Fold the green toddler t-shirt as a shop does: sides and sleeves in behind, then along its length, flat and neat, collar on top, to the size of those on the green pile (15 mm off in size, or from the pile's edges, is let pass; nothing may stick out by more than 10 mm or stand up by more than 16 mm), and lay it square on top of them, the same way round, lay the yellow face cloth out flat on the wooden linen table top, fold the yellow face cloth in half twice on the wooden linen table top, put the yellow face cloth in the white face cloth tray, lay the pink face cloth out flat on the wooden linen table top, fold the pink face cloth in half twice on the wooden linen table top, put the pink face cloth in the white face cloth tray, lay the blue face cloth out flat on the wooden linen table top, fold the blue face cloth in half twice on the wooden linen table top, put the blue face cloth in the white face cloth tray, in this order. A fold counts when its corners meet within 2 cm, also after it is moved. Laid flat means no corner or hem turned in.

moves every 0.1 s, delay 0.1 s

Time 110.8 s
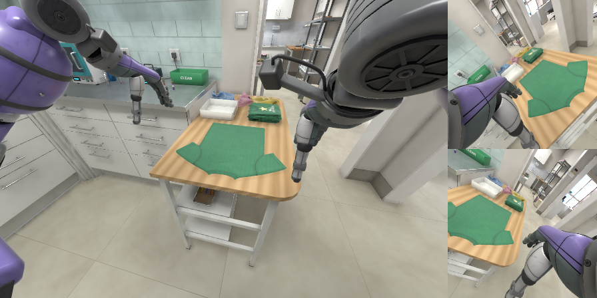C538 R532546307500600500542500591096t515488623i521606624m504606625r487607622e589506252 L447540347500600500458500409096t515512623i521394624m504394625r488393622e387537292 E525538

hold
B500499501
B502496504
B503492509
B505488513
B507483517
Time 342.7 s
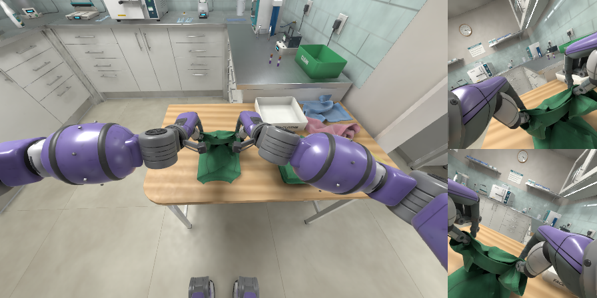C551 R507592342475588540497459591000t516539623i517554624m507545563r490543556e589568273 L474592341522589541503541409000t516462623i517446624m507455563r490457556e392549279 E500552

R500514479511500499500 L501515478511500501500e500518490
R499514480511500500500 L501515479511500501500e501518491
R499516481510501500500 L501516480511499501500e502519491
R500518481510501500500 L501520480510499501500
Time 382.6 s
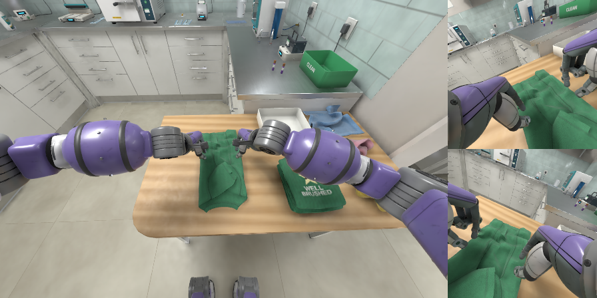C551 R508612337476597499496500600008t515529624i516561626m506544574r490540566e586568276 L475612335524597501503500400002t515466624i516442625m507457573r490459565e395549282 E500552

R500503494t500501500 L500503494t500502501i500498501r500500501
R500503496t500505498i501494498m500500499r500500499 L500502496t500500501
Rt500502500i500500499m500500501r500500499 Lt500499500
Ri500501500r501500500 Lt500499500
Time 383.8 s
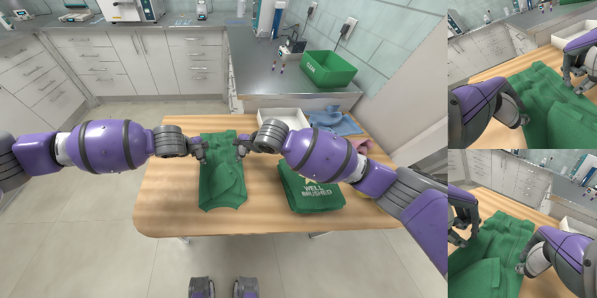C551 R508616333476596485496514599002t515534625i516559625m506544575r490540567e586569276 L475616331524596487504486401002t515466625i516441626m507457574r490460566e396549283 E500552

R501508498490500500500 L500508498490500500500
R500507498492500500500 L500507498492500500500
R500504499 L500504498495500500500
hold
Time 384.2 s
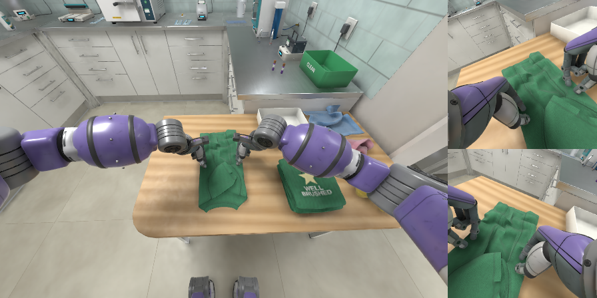C551 R508619332476593473497527596002t515534625i516559625m506544575r490540567e584568278 L475619329525593475504473404002t515466625i516441626m507457574r490460566e398548284 E500552

hold
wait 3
R500501500 L500501500
hold
R500502499499500500500 L501502499
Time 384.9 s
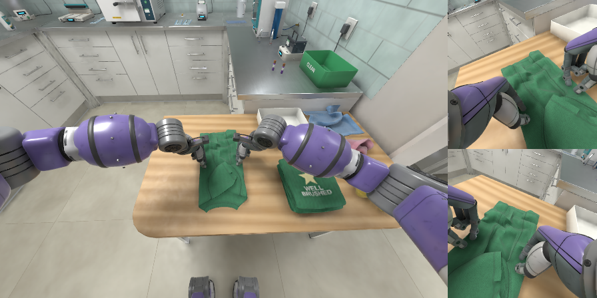C551 R508620332476593473496527596002t515534625i516559625m506544575r490540567e583569278 L475620329525593474504472404002t515466625i516441626m507457574r490460566e398549285 E500552

hold
R499502499
L500501500
hold
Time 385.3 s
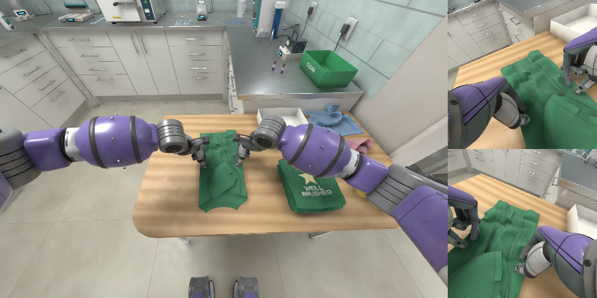C551 R508620331476593472496528596002t515534625i516559625m506544575r490540567e583569278 L475620329525593474504472404002t515466625i516441626m507457574r490460566e399549285 E500552

R500501500 L500502500
R500502500
hold
R500501500 L501501500
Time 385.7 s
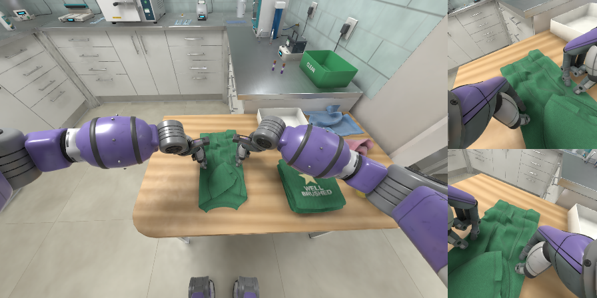C551 R508621332476593472496528596002t515534625i516559625m506544575r490540567e583569278 L475621329525593474504472404002t515466625i516441626m507457574r490460566e399549285 E500552

hold
L500501499
Li499500500
Ri499501500
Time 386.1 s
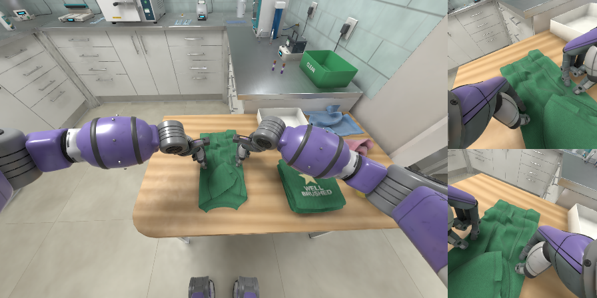C551 R508621332476593472496528596002t515534625i516559625m506544575r490540567e583569278 L476621329525593474504472404002t515466625i516441626m507457574r490460566e399549285 E500552

L500501500
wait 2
R500501498 L500501499
R500501496 L500501497
R500501493 L500500494i500499500
R500501492 L500500492
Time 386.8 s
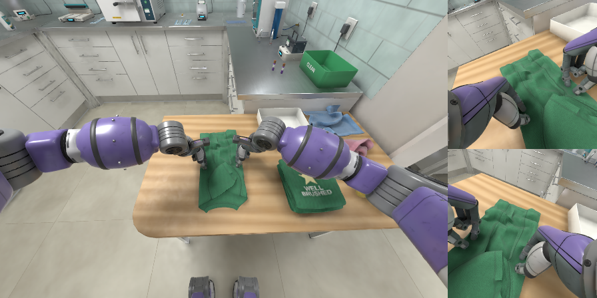C551 R508621331476593472496528596002t515534625i516559625m506544575r490540567e583569277 L476621328525593474504472404002t515466625i516441625m507457574r490460566e399549284 E500552

R500501491500501500500 L500500491
R501500491i500501501 L500500491i499499500
R500500489 L501500490500501500500
R500500489 L501499490
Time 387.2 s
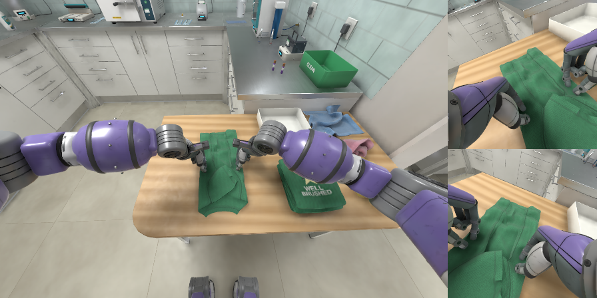C551 R508621327476593473497527596002t515534625i516559625m506544575r490540567e585570276 L476621325525593474504472404002t515466625i516441625m507457574r490460566e397550283 E500552

R500500488 L500499489
R501499488500501500500 L500499489
R501499487i499500500 L500499488500501500500
R501499487 L500499488
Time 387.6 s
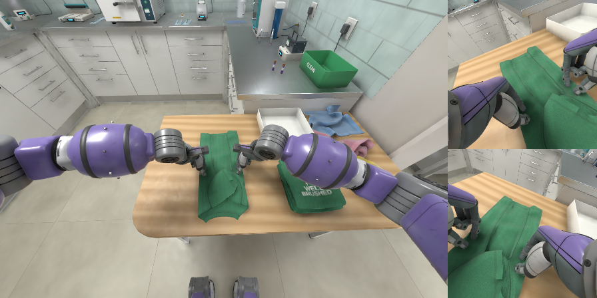C551 R508621322476593473498527596003t515534625i516560626m506544575r490540567e587571273 L476620320525593474503473404003t515466625i516440625m507457574r490460566e396550281 E500552

R501499487 L500499487
R501499487i500500499 L501500487i500501500
R501500487500501500500i500499499 L501501487499501500500
R500500487 L501502487
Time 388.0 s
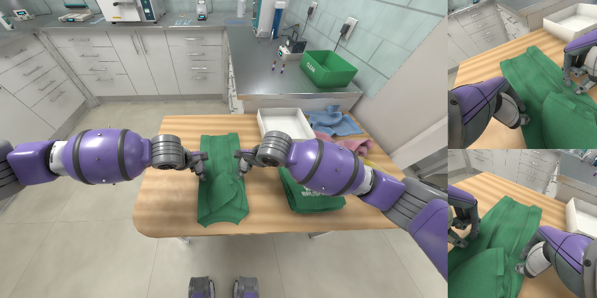C551 R509620317476593473498527596002t515534625i516560626m506544575r490540567e589571271 L476620315524593474502473404002t515466625i516441625m507457574r490460566e394551280 E500552

R500500487 L500501488
R500501487 L501501487
R501502487 L501501487500501500500
R500502488500501500500 L501502488
